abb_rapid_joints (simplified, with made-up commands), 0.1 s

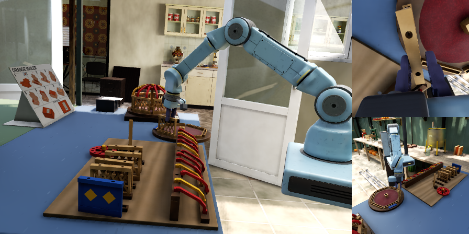R joints 12 54 0 78 -14 47 -3, 689 -140 97, 13 -6 -99, -34 -94 1, 22. Torso joints 573. Base. Camera 188 1093 393, 35 -91 -21, -93 -37 7
MoveAbsJ [11.8,53.8,-0.5,77.9,-14.3,47.0,-2.9], v10, fine, tool0;
g_MoveTo 21.8;
Set_torso [573.0];
Set_base [0.0,0.0,0.0];

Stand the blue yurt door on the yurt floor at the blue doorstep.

MoveAbsJ [11.6,53.4,-0.5,77.9,-14.4,47.5,-2.8], v20, fine, tool0;
g_MoveTo 28.6;
Set_base [-0.2,-0.1,0.0];
